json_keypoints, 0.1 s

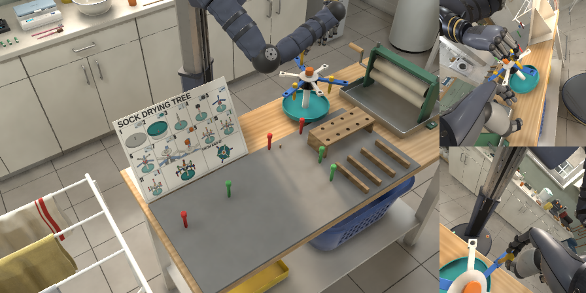R 364 5 1092, -3 0 -100, -87 48 2, 11, tips 14 32 124, 24 58 125, 6 58 126, -10 43 56, -22 41 51. L 405 159 1062, 0 0 -100, -20 98 0, 35, tips 15 -22 124, 23 -72 125, 6 -72 125, -10 -40 66, -21 -39 60. Base. Camera 685 -1387 1984, -32 63 -71, 91 41 -5
{"right": {"points": [367.5, 5.8, 1212.3, 377.6, -2.2, 1092.0, 350.5, 12.8, 1092.7], "thumb": [14.2, 32.4, 124.4], "index": [24.0, 58.3, 125.5], "middle": [5.8, 58.4, 125.5], "ring": [-10.3, 42.8, 56.1], "little": [-21.9, 41.3, 50.8]}, "left": {"points": [404.5, 158.9, 1181.5, 399.1, 185.7, 1061.5, 409.9, 131.7, 1061.6], "thumb": [14.8, -21.7, 124.2], "index": [23.4, -71.6, 125.4], "middle": [5.8, -72.0, 125.3], "ring": [-9.8, -40.0, 65.8], "little": [-21.1, -38.8, 59.7]}, "base": [0.0, 0.0, 0.000]}

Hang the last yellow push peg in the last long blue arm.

{"right": {"points": [368.2, 5.2, 1186.2, 373.4, -0.3, 1066.0, 356.0, 9.3, 1066.5], "thumb": [14.8, 43.4, 121.4], "index": [23.0, 53.3, 123.8], "middle": [6.0, 53.3, 123.1], "ring": [-10.4, 43.1, 56.0], "little": [-21.3, 40.9, 51.2]}, "left": {"points": [404.5, 158.8, 1181.5, 399.1, 185.6, 1061.5, 409.9, 131.6, 1061.6], "thumb": [14.5, -21.4, 124.2], "index": [23.4, -71.8, 125.4], "ring": [-9.8, -40.0, 65.6], "little": [-20.9, -38.7, 59.8]}, "base": [0.0, -0.1, 0.000]}
